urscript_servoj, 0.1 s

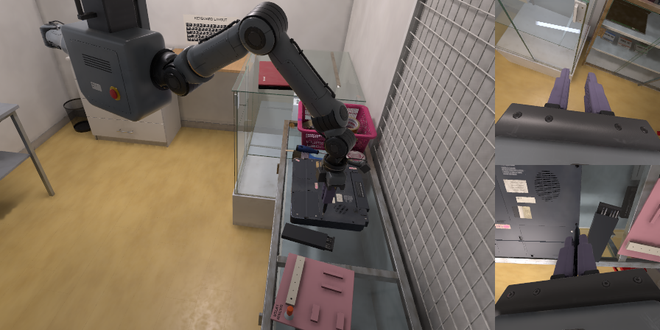R joints 7 128 -81 95 -16 33 -40, 89 -755 1086, 0 0 -100, -80 -60 0, 9. L joints 60 83 -64 123 -43 9 -105, 477 259 1164, 43 -61 -67, -82 -57 0, 26. Torso joints 545. Base. Camera -663 -917 1758, 68 42 -60, 53 -84 2
servoj([0.1205, 2.2330, -1.4219, 1.6528, -0.2787, 0.5773, -0.7049]) # right
rq_move(231) # right
servoj([1.0508, 1.4447, -1.1119, 2.1395, -0.7468, 0.1510, -1.8244]) # left
rq_move(183) # left
set_torso([0.545])
set_base([0.000, 0.000, 0.0000])

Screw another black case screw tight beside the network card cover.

servoj([0.1210, 2.2345, -1.4203, 1.6617, -0.2796, 0.5701, -0.7023]) # right
rq_move(254) # right
set_base([0.000, 0.000, 0.0001])
